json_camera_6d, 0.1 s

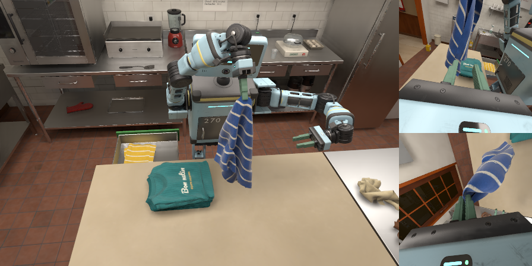R 158 -129 860, 12 98 14, -8 -13 99, 4. L 435 41 1082, -98 19 3, -11 -66 74, 34. Base. Camera 2004, 3 -75 -67
{"right": {"position": [0.158, -0.129, 0.860], "rotation": [-0.990, 0.125, -0.060, -0.077, -0.131, 0.988], "gripper": 0.004}, "left": {"position": [0.435, 0.041, 1.082], "rotation": [-0.160, -0.726, -0.668, -0.108, -0.660, 0.743], "gripper": 0.034}, "base": [0.000, 0.000, 0.000]}

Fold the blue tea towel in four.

{"right": {"position": [0.169, -0.131, 0.862], "rotation": [-0.989, 0.133, -0.061, -0.079, -0.133, 0.988], "gripper": 0.002}, "left": {"position": [0.434, 0.041, 1.080], "rotation": [-0.148, -0.728, -0.670, -0.108, -0.661, 0.742], "gripper": 0.034}, "base": [0.000, 0.000, 0.000]}
